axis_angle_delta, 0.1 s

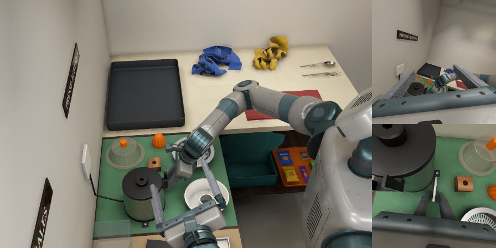R 564 -258 798, 44 5 -90, 11 -99 0, 30. L 474 26 1200, 36 -93 -7, -85 -36 39, 128. Camera 386 616 1948, 9 -72 -69, -99 -12 0

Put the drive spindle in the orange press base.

right position: 0.0 0.0 -0.3; rotation: -0.17 0.97 0.20 0.1
left position: 0.1 0.0 0.0
